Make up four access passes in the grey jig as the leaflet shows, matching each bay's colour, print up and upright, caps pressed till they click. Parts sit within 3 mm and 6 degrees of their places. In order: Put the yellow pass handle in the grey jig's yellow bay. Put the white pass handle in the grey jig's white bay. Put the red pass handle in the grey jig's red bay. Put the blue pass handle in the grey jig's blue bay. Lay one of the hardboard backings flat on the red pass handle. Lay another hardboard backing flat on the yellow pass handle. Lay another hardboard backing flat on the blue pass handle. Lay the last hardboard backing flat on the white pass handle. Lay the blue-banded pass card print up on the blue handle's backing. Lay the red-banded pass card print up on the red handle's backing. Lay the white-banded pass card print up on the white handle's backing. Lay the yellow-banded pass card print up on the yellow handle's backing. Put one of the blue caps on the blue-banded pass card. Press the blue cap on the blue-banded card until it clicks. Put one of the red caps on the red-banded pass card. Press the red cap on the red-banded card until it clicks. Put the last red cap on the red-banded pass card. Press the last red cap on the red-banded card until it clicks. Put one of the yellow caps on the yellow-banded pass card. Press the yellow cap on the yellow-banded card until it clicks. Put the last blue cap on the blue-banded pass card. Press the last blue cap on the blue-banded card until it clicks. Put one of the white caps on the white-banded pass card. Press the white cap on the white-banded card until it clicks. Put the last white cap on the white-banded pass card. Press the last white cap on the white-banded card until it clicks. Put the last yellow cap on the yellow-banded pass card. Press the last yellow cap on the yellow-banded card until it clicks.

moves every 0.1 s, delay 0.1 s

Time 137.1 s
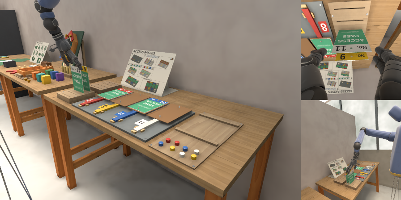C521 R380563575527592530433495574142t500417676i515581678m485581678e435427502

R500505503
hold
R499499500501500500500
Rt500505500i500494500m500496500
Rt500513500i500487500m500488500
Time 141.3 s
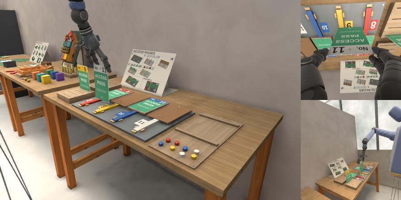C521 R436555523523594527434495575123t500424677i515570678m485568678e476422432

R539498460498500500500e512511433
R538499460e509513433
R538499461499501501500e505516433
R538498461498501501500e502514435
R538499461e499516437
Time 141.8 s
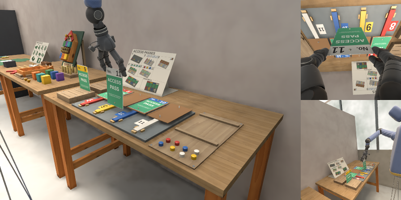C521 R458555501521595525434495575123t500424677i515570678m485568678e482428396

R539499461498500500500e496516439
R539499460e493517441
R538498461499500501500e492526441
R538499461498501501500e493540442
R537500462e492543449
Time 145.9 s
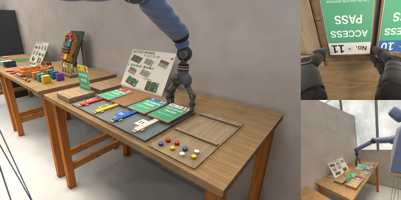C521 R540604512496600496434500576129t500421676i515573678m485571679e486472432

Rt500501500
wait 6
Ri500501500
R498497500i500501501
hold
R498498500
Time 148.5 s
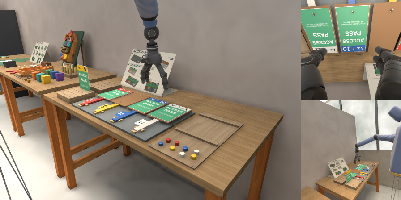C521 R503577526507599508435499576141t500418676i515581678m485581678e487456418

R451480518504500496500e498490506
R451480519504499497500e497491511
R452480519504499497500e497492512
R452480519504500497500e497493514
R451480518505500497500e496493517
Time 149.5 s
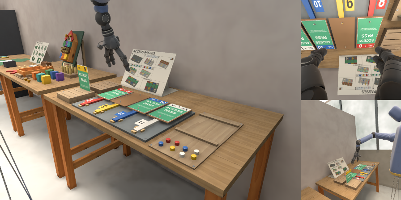C521 R452557546522594524434496575141t500418676i515581678m485581678e482444434

R451485520503500497500e485490539
R450489522502500498500e479480544
R450493523502500498500e474473546
R451496524e474483546
R451499525e475496546
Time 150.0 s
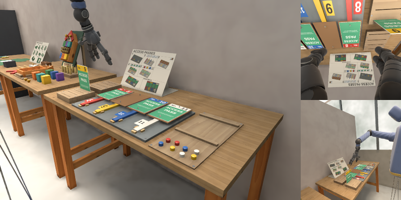C521 R426551557526592529434495575141t500418676i515581678m485581678e471433457

R451500525e473496545
R451501525e464483546
R451501525e463482543
R452501525e466494540
R457504524e473505535
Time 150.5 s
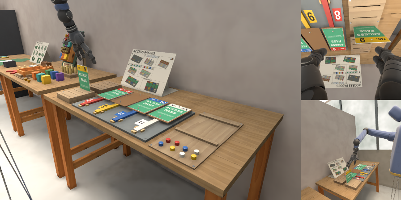C521 R400552571526592529434495575141t500418676i515581678m485581678e453425483

R465508522e478510530
R476509517e484511522
R485507512e490509514
R491503506
hold
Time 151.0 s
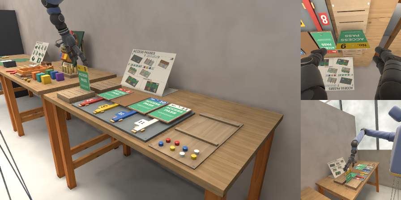C521 R386556580526592529434496575141t500418676i515581678m485581678e440428498

hold
hold
hold
R499499500
hold
R499500500
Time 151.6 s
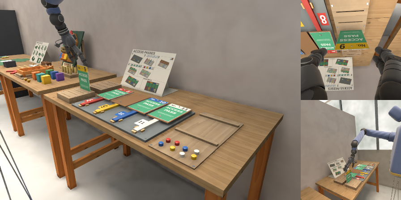C521 R386556581526592529434495575141t500418676i515581678m485581678e440428498

hold
hold
hold
R500505502
R502511505
R504516507501499499500
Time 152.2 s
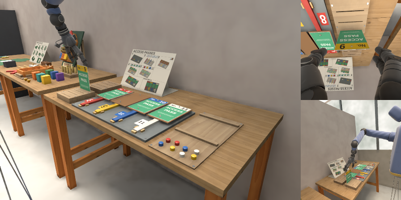C521 R387558581526592529434495575141t500418676i515581678m485581678e440431499

R504518508
R503517507501500499500
R502512506
R500505503
hold
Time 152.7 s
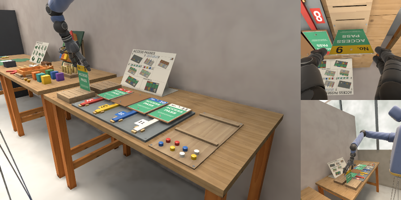C521 R389566585527592530433495574141t500418676i515581678m485581678e440436501

hold
R499499500t500505500i500496500m500495500
Rt500513500i500489500m500488500
Ri500489500m500488500
Rt500509500i500489500m500489500
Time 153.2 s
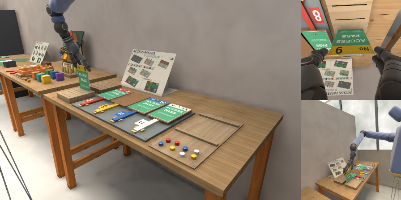C521 R389567585527591530433495574131t500423676i515577678m485576678e440437501

R498499500t500493500i500501500m500495500
Rt500496501i500498500m500499500
Rt500498501
Rt500504501i500494501m500498501
Rt500505500m500497500
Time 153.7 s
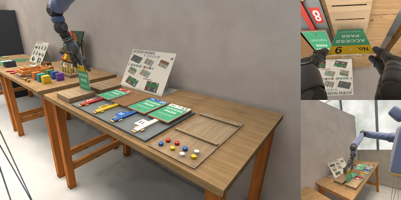C521 R389567585527591530433495574124t500424677i515572678m485567678e440437501

hold
Ri500495500m500498500
hold
R499493500e499495499
R499486500
R498478500
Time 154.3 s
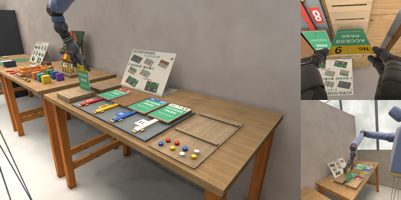C521 R389566585527591530433495574120t500425676i515571678m485564678e440436501

R498474500
R499477500
R499484500
hold
R498497501
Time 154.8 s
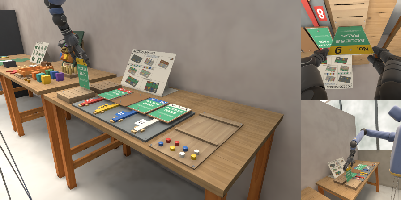C521 R389555585527591530433495574120t500425676i515571678m485564678e440429498

hold
hold
hold
R504499492e506499494
R510499484e513497486
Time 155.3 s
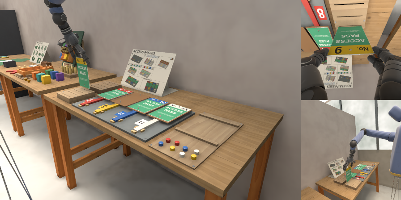C521 R389555585527591530433495574120t500425676i515571678m485564678e440429498

R518499474499500501500e522499477
R524499465498500502500e529500468
R529499459498500502500e533499461
R530499456498500502500e534500457
R531499455498500502500e534501453
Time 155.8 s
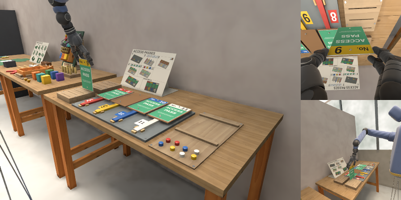C521 R400555570525592529433495574120t500425676i515571678m485564678e452427484

R531499455497500502500e532502451
R532499455e530502449
R532499455497500501500e529503447
R531500455497500502500e527504445
R531500455497501502500e525504443
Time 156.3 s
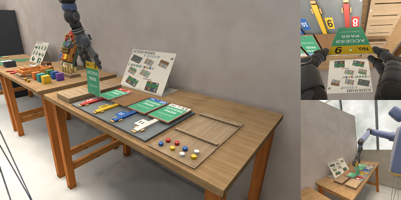C521 R418555545522594526433495574120t500425676i515571678m485564678e469426458

R531499455497501502500e522505441
R531499456497500502500e519506440
R528500462497500502500e515507446
R524503471496500502500e511509459
R522509486494500504500e508512476
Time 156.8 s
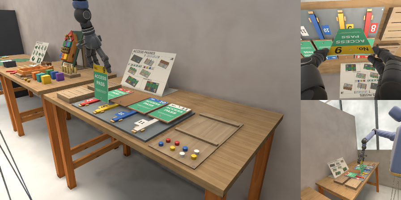C521 R436556522518596522433495575120t500425676i515571678m485564678e480428427

R522514501492501507500e505514494
R525514517492501507500e503514508
R529511528493500505500e500510519
R531510533495500504500e498510525
R531510535496500503500e498511526
